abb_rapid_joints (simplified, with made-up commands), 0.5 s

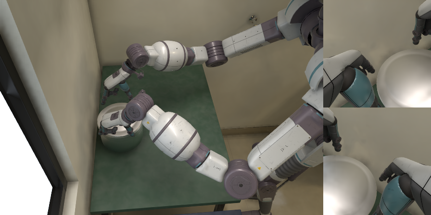R joints 64 13 -37 78 28 -74 20, 867 -8 149, -2 6 -100, 96 27 0, 80, tips 21 -11 153, 22 125 154, 9 54 93. L joints 54 25 -28 91 25 -78 32, 833 186 145, 2 -11 -99, -100 -6 -1, 81, tips 21 11 153, 21 -127 154, 9 -55 93. Torso joints 525. Base. Camera 566 960 1141, 6 -69 -72, -100 -9 0
T_ROB_R: MoveAbsJ [63.7,12.9,-37.3,78.3,28.4,-74.4,19.7], v10, fine, tool0;
T_ROB_R: g_MoveTo 80.2;
T_ROB_R: Set_thumb [21.3,-11.0,152.5];
T_ROB_R: Set_index [21.6,125.1,154.2];
T_ROB_R: Set_middle [8.6,54.2,92.8];
T_ROB_L: MoveAbsJ [54.1,25.1,-27.6,91.0,25.4,-78.1,31.6], v10, fine, tool0;
T_ROB_L: g_MoveTo 80.9;
T_ROB_L: Set_thumb [21.3,10.8,152.7];
T_ROB_L: Set_index [21.4,-126.5,153.7];
T_ROB_L: Set_middle [8.7,-54.6,93.1];
Set_torso [525.3];
Set_base [0.0,0.0,0.0];

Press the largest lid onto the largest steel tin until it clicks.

T_ROB_R: MoveAbsJ [64.1,11.2,-36.5,76.2,34.3,-72.7,14.4], v80, fine, tool0;
T_ROB_R: g_MoveTo 84.8;
T_ROB_R: Set_thumb [21.3,-13.4,152.2];
T_ROB_R: Set_index [21.6,129.8,153.3];
T_ROB_L: MoveAbsJ [55.9,23.5,-28.0,88.6,30.3,-76.3,26.5], v80, fine, tool0;
T_ROB_L: g_MoveTo 85.1;
T_ROB_L: Set_thumb [21.5,14.0,152.2];
T_ROB_L: Set_index [21.5,-129.1,153.1];
T_ROB_L: Set_middle [8.7,-54.6,92.9];
Set_base [-0.1,0.1,0.0];
